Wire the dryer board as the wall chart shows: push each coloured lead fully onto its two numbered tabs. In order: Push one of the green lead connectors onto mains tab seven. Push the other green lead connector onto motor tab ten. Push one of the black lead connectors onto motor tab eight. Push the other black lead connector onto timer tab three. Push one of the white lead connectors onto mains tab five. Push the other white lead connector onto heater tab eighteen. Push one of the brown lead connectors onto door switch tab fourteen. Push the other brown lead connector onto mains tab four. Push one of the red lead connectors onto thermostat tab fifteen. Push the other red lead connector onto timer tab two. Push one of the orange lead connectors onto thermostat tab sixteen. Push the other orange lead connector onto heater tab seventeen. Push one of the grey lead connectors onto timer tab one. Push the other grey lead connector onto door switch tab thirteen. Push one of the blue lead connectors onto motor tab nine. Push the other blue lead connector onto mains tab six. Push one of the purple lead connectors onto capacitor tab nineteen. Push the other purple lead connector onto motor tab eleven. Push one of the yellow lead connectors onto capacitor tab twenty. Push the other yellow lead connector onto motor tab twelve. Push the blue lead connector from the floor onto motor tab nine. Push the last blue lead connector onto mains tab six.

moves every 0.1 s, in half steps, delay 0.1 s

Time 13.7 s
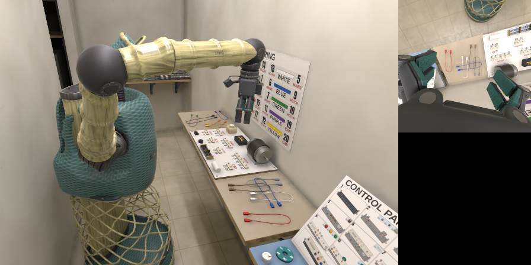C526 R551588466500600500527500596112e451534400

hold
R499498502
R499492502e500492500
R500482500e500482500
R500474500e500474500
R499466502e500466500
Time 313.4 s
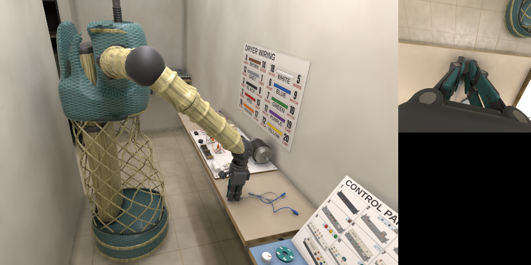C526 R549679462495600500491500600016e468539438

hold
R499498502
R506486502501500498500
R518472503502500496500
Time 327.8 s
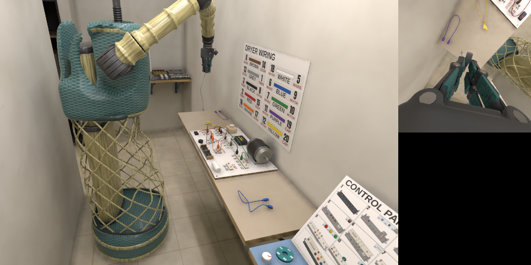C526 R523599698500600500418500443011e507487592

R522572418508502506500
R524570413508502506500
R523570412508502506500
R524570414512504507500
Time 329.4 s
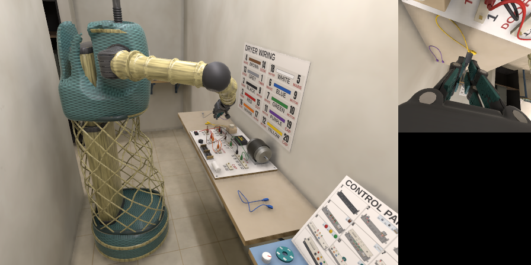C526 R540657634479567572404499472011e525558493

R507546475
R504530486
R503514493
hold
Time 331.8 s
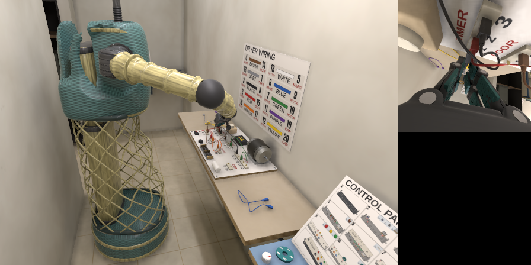C526 R542668628480564574403500474012e520573485

R504500486
R503502488
R503504488
R503504488
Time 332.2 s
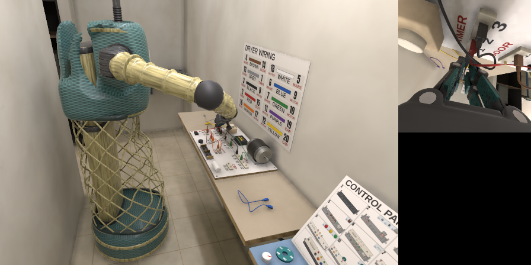C526 R543667626480564575403500474012e518574483

hold
hold
hold
hold
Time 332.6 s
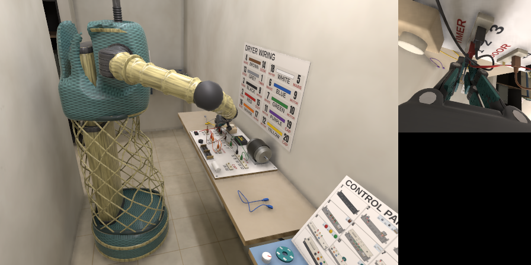C526 R543667625480564575403500474011e518574482

hold
R502502496498500499494
R502502496498500499494
R502502496498500499494
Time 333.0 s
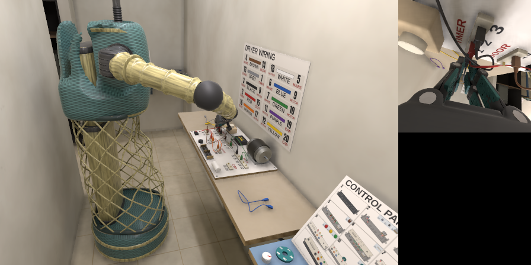C526 R543667625480564575403500474011e518574482

hold
R502502496500500500500
R502502496504500502500
R502504494506500502500
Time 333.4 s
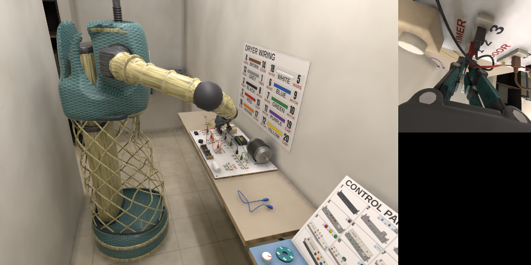C526 R543667625480563575403500474011e518575482

R502508496504500502500
R501514498
R500516500
R500520500
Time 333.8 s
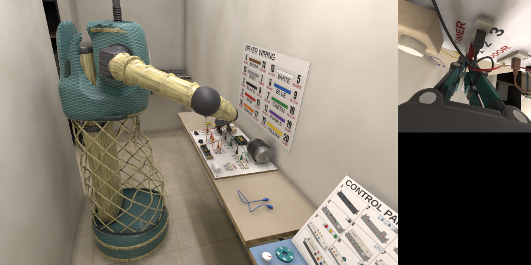C526 R543668624479560577403500474011e516579480

R500522500
R499522502
R499524502
R498530504
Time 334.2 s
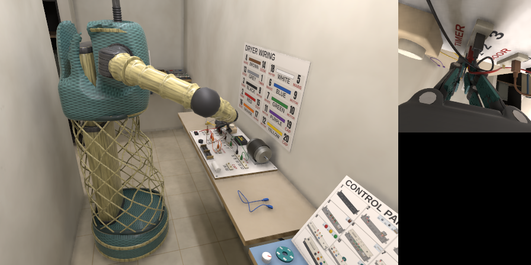C526 R543669624479560577403500474011e516580480

R502502501500500500500
hold
hold
hold
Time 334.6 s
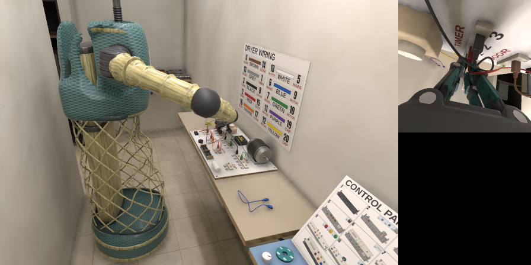C526 R543669624479560577403500474011e515580480

R499500502498500499500
hold
R500500500
hold
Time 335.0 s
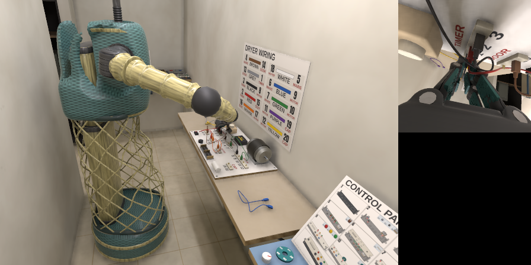C526 R543669624479560577403500474011e516579480

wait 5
R501500498
hold
hold
R501498498
hold
hold
R500500500500500500500
hold
hold
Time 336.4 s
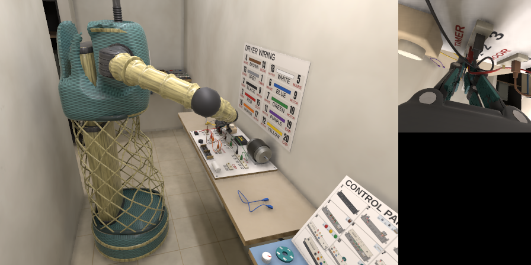C526 R543669624479560577403500474011e516580480

hold
R500500500500500500515
hold
hold
hold
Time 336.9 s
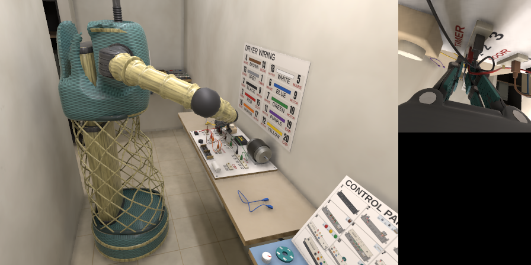C526 R544669624479560577403500474025e516580480

R499494502498498499500
R497482503493494497500
R494462508489484495500
R493436517482470492500
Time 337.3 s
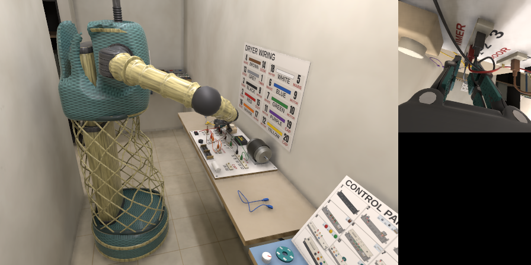C526 R543668624478562576404500472026e517577481

R493428527476458490500
R488442538477442488500
R486466542477434483500
R489480541473436476500
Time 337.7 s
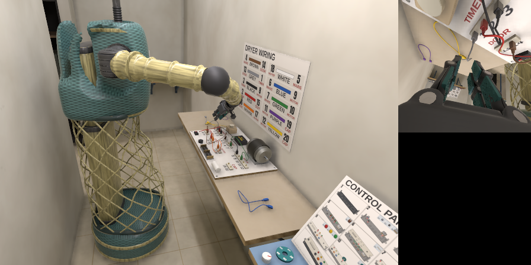C526 R541655629463573557417501445026e525561494

R490490539471438470500
R486496542477436468500
R485500546484432471500
R487504546490430478500
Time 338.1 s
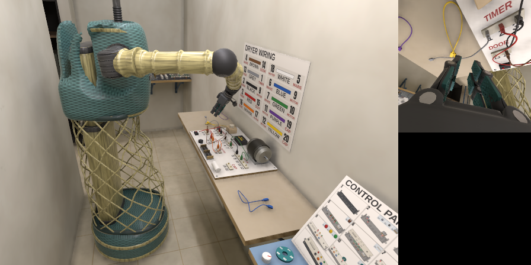C526 R539652638461589523452501412026e534548520

R488504547494428482500
R488504549498428488500
R485504550499426493500
R485506550499424497500
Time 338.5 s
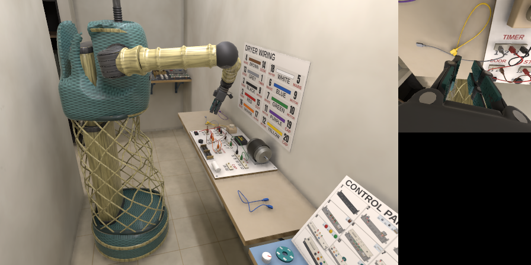C526 R536653648467594500503501400026e537545542

R485504550501426498500
R486504548505428493500
R486504548507428488500
R486506548510428487500
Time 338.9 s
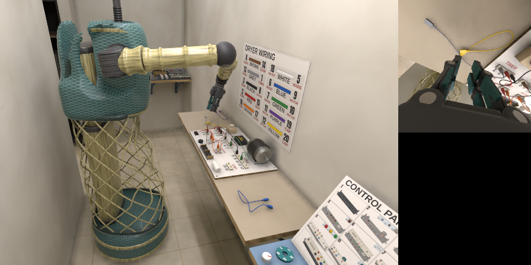C526 R533654659475595484556501417026e538547560

R488506549514430488500
R490508548515430491500
R489512545517428492500
R487518545518428494500
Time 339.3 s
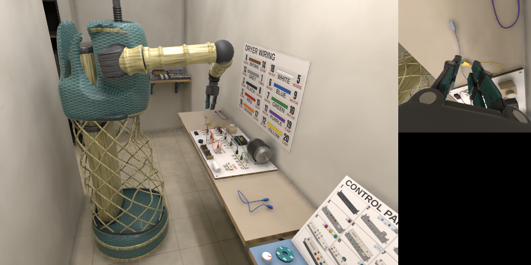C526 R531655670492598484591500459026e536547570

R488528538514432497500
R493546527511438500500
R497552516506450501500
R499546506504466500500
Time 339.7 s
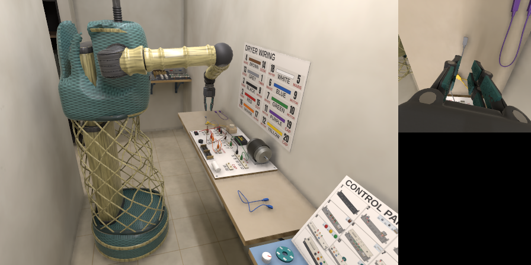C526 R529662678500600492600500509026e536552574

R497530501502480501500
R498514499500492500500
hold
hold
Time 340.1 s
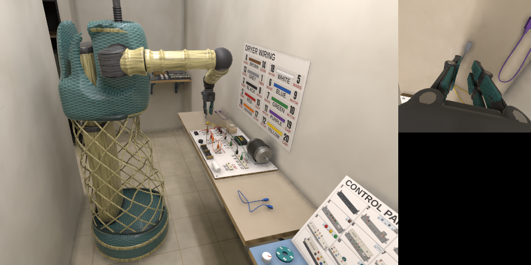C526 R528669679501600494596500527026e536556576

R494512504500508500500
R486526507500518500500
R483532510500522500500
R486530512501520498500
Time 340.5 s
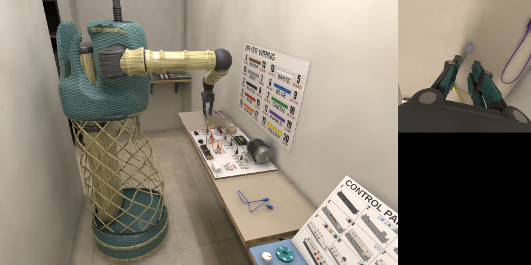C526 R527672679501600494598500520026e536558577

R491528507501512498500
R495524502500504500500
R500518500
R500512500
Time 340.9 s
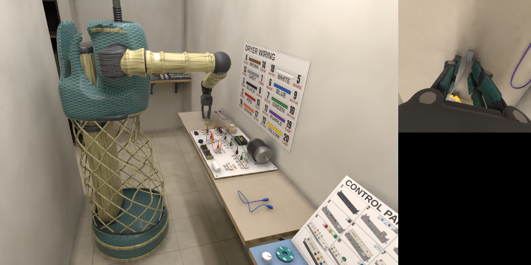C526 R525678681501600494599500511026e535562580

R500506500
hold
R500504500500500500490
R500504500500500500490
